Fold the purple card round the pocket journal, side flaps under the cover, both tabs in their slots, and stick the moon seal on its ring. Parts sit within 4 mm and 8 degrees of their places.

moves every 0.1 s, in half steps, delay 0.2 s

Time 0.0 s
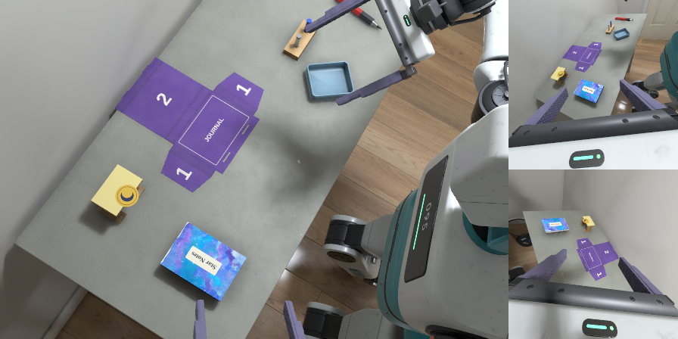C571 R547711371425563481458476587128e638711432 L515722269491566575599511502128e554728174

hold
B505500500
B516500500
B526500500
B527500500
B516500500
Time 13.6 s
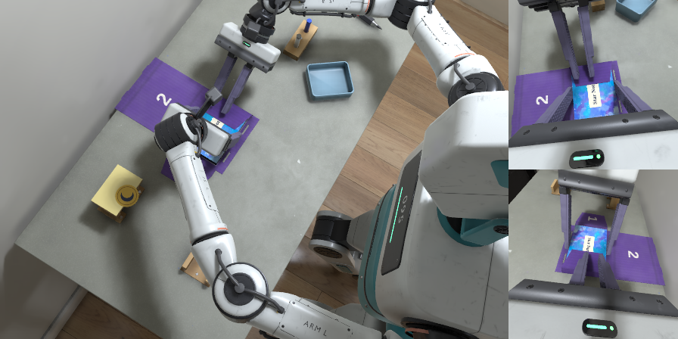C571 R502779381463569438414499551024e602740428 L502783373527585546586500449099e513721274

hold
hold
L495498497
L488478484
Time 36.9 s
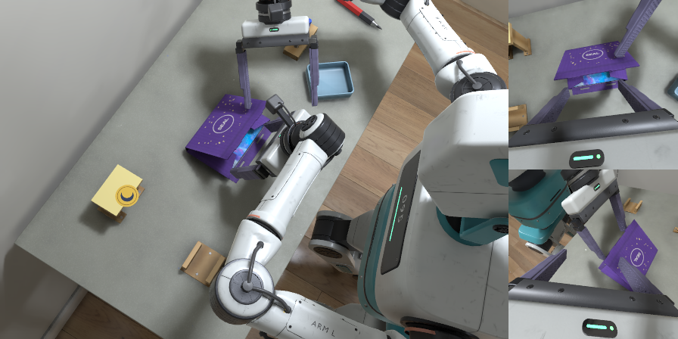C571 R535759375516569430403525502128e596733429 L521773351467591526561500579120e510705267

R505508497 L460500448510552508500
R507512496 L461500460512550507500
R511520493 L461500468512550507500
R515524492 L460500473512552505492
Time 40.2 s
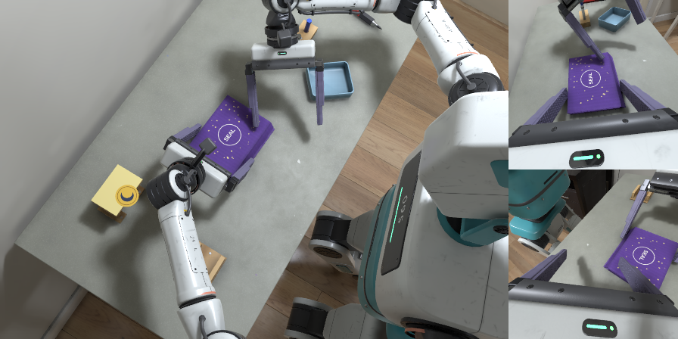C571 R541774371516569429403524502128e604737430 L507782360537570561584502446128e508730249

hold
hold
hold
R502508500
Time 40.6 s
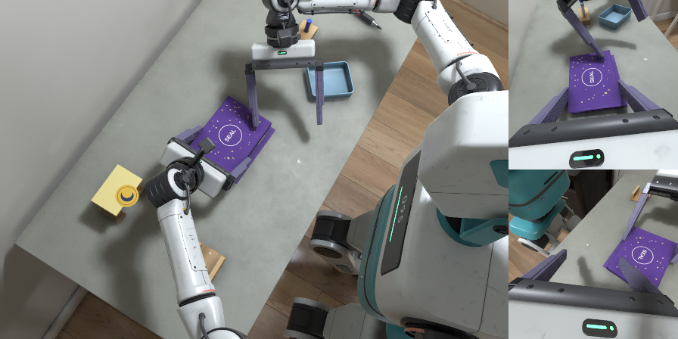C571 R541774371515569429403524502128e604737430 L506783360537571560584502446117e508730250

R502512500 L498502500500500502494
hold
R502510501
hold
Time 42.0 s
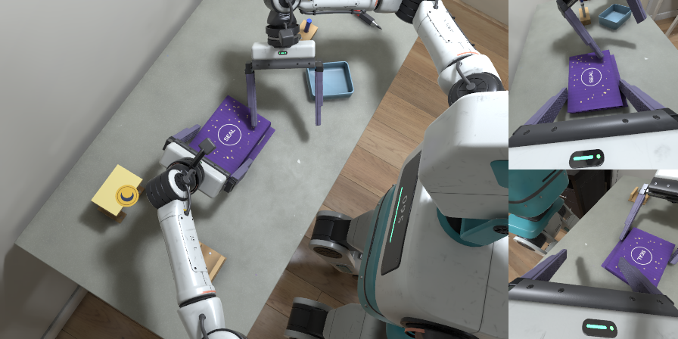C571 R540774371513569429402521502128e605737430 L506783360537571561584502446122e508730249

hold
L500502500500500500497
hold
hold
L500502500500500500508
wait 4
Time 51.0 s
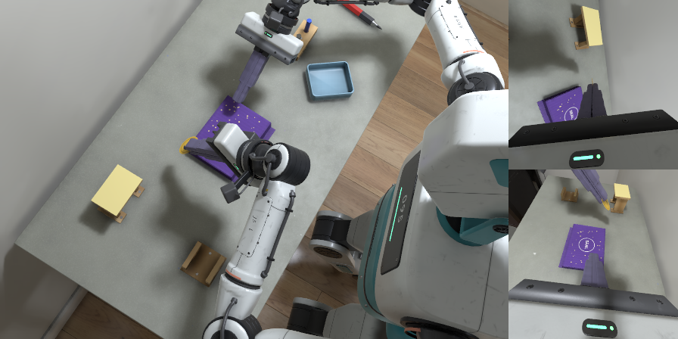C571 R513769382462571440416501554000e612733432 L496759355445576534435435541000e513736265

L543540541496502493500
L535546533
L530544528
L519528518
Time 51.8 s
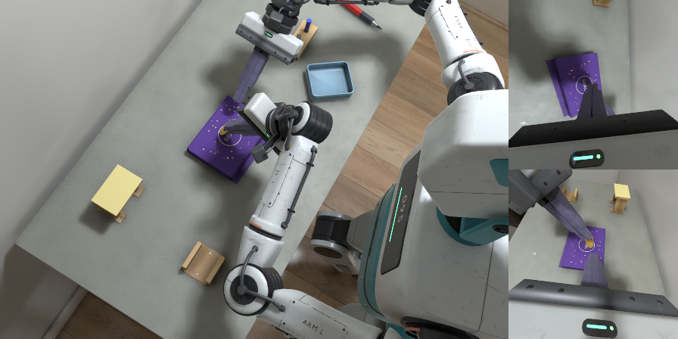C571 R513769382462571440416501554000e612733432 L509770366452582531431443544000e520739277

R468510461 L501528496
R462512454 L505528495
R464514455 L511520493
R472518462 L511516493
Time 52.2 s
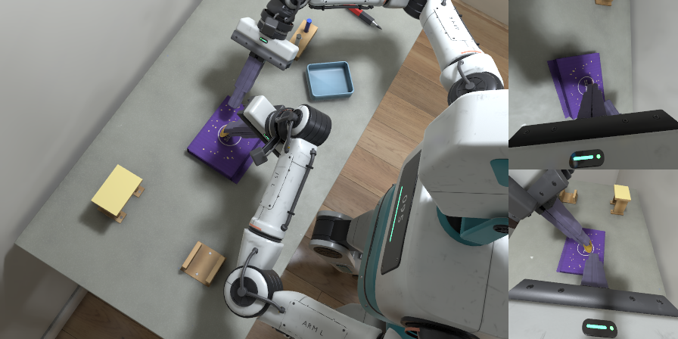C571 R508771376463571440416501554000e605736430 L509774366452582531431443544000e520741276

R480520468 L507512496
R489512482 L504506499
L502502500
hold
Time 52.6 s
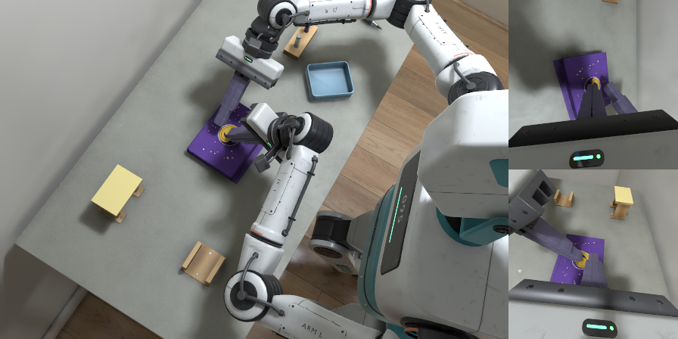C571 R502775368462571440416501554000e599740428 L511777365452582531431443544000e521743275

hold
R500500500
hold
R500506498
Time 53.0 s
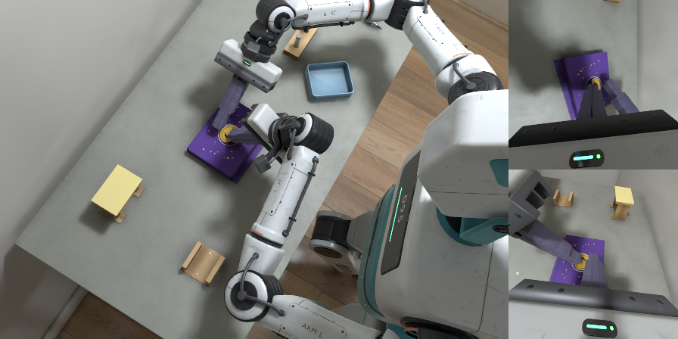C571 R502775368462571440416501554000e599740428 L511777365452582531431443544000e521743275

R499514496
R501518496
R500518498
R500512500 L500500500500500500512
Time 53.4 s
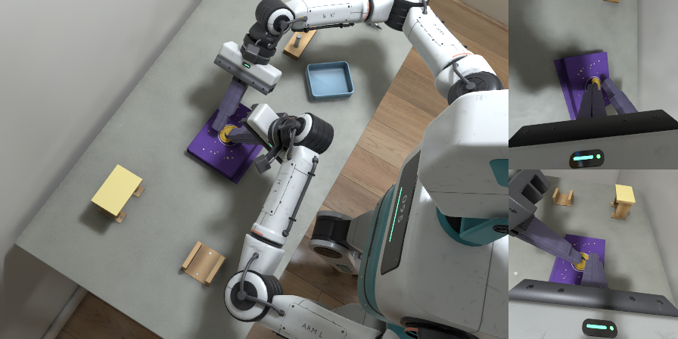C571 R502777368462571440416501554000e600741428 L511777365452582531431443544000e521743275

R500508502
hold
hold
hold
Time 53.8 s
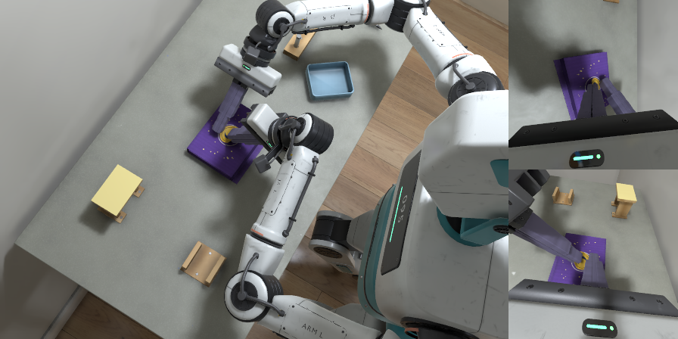C571 R503778367462570440416501554000e600741427 L511777365452582531431443544012e521743275

hold
hold
hold
L507486496
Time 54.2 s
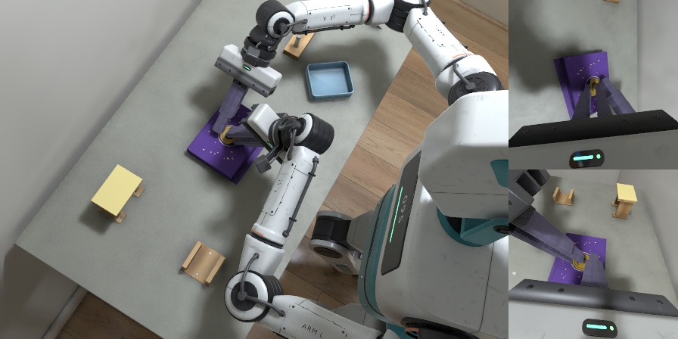C571 R503778367462570440416501554000e600741427 L511777364452582531431443544013e521743275

L516472490500498500503
L515466484
R499506502 L507468478500500500514
R499498502 L492470467
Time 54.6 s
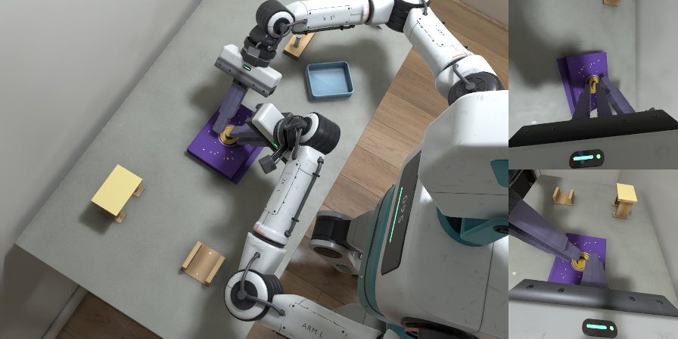C571 R503778367462570440416501554000e600741427 L514771362452582531431442544025e520742276

R499490502 L477474458500500500512
R502484500 L470476454e473478457
R507484496 L470476452498500500512e467462450
R519492487 L470476454e469458450
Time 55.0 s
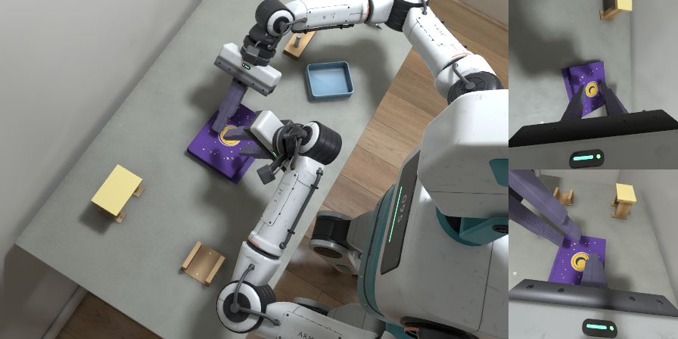C571 R503776367462571440416501554000e600740428 L509765352451582531431442544048e516739268

R530500480 L473478457e473460451
R525510486e520492507 L483486473e484474469
R513516493 Le495492489
R506526499
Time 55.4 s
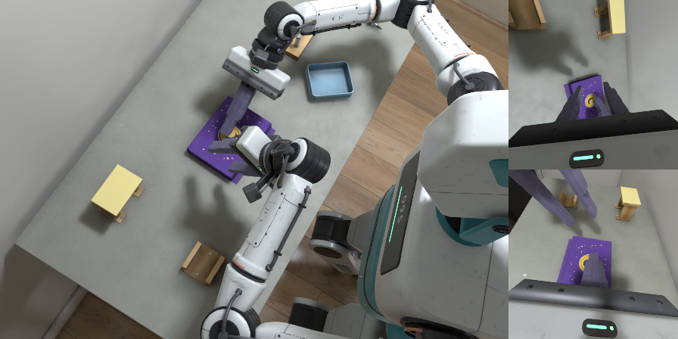C571 R508776364462571440416500554000e603739429 L505761345451582531431442544051e510731259

R501530498
R502526500
hold
hold
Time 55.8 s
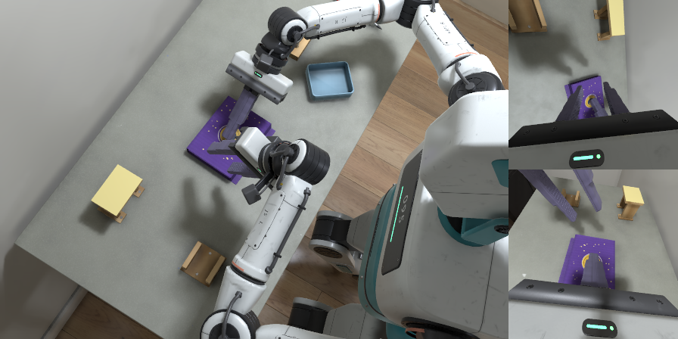C571 R508778363461569440416499554000e605739429 L505761345451582531431442544051e510731259

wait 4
L496502501
hold
hold
hold
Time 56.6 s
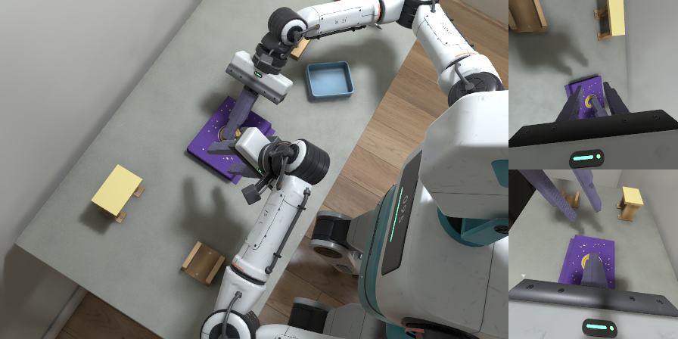C571 R508778364460569439416499554000e605739429 L505762345451582531431442544051e510731259

R504512501 L490494492500500500503
R507494502505500495510 L482486484500500500505
R509472510503500497508 L479482481
R514452521500500500524 L478482479500500500507
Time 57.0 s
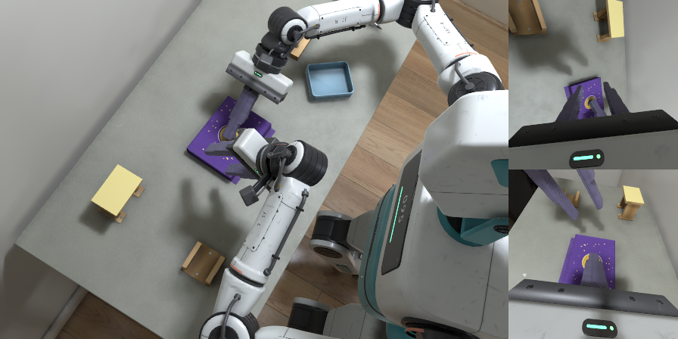C571 R508777364462571440416500554000e605739429 L503760343451582531431442544051e510730256

R525448541 L481482480
R534452555500500500532 L481484480500500500503
R540452560 L481484480
R540454560500498500540 L483486480
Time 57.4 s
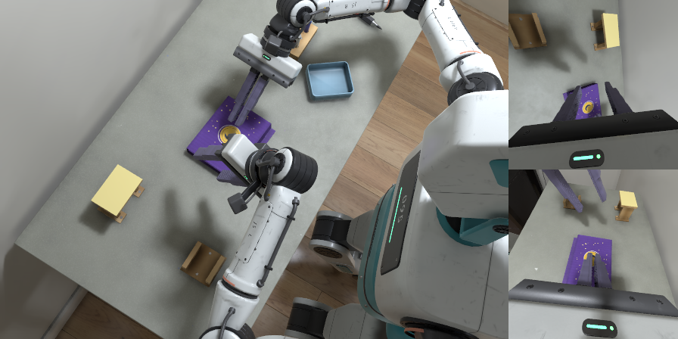C571 R514767372461571441416500554006e611732432 L498756339452582531431442544061e508729251

R538454561500498498538 L489490488
R535458557
R523474535
L500502500
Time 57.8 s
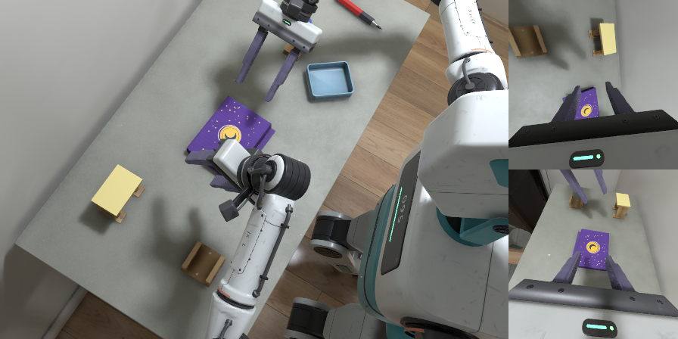C571 R523756387462571440416500554061e621724434 L495754336452582531431442544061e508728249

hold
hold
hold
hold
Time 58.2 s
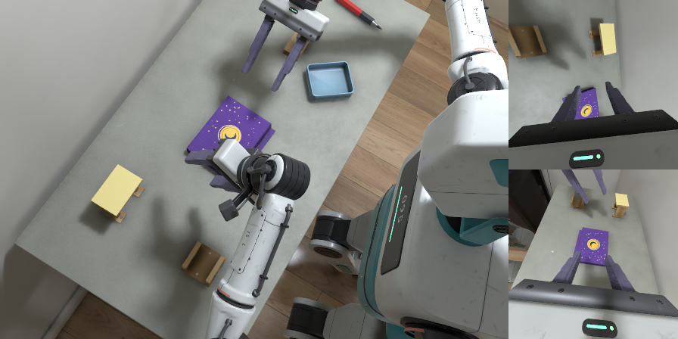C571 R523755387462571440416501554061e622723434 L495754336451582531431442544061e508728249

hold
L502500500
hold
hold
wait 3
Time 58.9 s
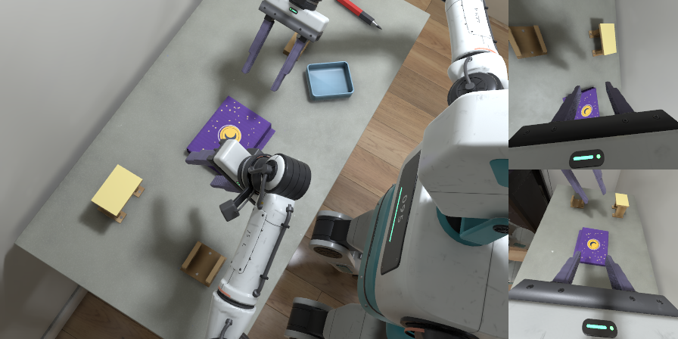C571 R523755387462571440416501554061e622723434 L496754336451582531431442544061e508728249

hold
hold
hold
hold
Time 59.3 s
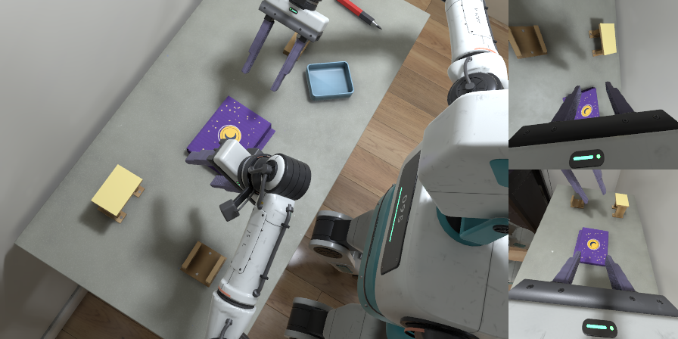C571 R523755387462571440416501554061e622723434 L496754336451582531431442544061e508728249

hold
hold
hold
hold
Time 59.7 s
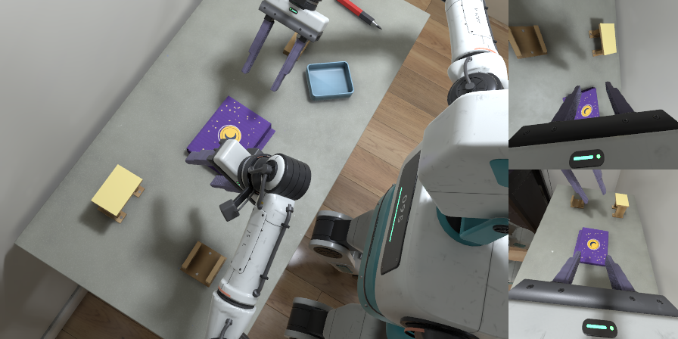C571 R523755387462571440416501554061e622723434 L496754336451582531431442544061e508728249

done
